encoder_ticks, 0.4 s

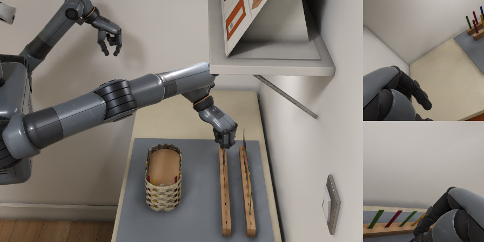R joints 109 21 -109 51 -94 79 -79, 694 -21 175, 8 -2 -100, 65 -76 7, 0, tips 17 39 124, 24 51 125, 6 44 75, -13 40 66. L joints -12 57 51 133 75 -102 14, 385 469 280, 0 0 -100, -100 0 0, 5, tips 17 -32 124, 25 -61 125, 6 -44 75, -13 -40 67. Torso joints 591. Base. Camera 332 -1339 1134, 14 83 -54, 99 -17 0
3284,2292,810,2625,979,2947,1148,0,17,39,124,24,51,125,6,44,75,-13,40,66,1911,2693,2626,3565,2899,888,2203,5,17,-32,124,25,-61,125,6,-44,75,-13,-40,67,591,0,0,2048

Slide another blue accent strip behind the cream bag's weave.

3420,2440,814,2856,1029,3012,1193,0,18,50,120,23,40,121,6,44,69,-13,40,61,1911,2693,2626,3566,2899,888,2203,4,17,-32,124,25,-62,125,6,-44,75,-13,-40,66,592,0,0,2048
